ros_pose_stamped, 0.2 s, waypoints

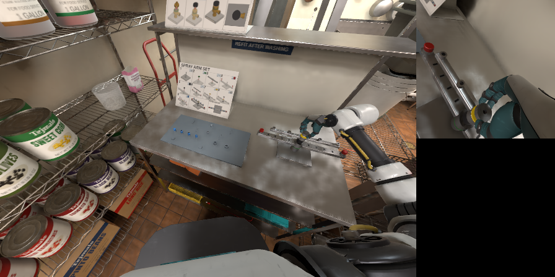R 470 -552 1026, -1 0 -100, 100 -5 -1, 24, tips 15 28 124, 24 67 125, 6 67 125, -10 40 58, -21 41 52. Base. Camera 70 -18 1525, 65 -8 -76, -13 -99 0
pose: {position: {x: 0.4697, y: -0.5518, z: 1.0255}, orientation: {x: -0.725, y: -0.688, z: 0.004, w: 0.000}}
gripper: {position: 0.0241}
thumb: {thumb_x: 0.0145, thumb_y: 0.0279, thumb_z: 0.1237}
index: {index_x: 0.0241, index_y: 0.0669, index_z: 0.1252}
middle: {middle_x: 0.0056, middle_y: 0.0672, middle_z: 0.1251}
ring: {ring_x: -0.0096, ring_y: 0.0404, ring_z: 0.0578}
little: {little_x: -0.0215, little_y: 0.0408, little_z: 0.0521}
base: {forward: 0.0000, left: 0.0000, turn_left: 0.000}

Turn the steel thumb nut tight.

pose: {position: {x: 0.4706, y: -0.5514, z: 1.0259}, orientation: {x: -0.843, y: -0.538, z: 0.002, w: 0.000}}
gripper: {position: 0.0082}
thumb: {thumb_x: 0.0185, thumb_y: 0.0524, thumb_z: 0.1152}
index: {index_x: 0.0221, index_y: 0.0530, index_z: 0.1212}
middle: {middle_x: 0.0056, middle_y: 0.0543, middle_z: 0.1201}
ring: {ring_x: -0.0096, ring_y: 0.0408, ring_z: 0.0573}
little: {little_x: -0.0215, little_y: 0.0418, little_z: 0.0512}
base: {forward: -0.0001, left: 0.0000, turn_left: 0.000}
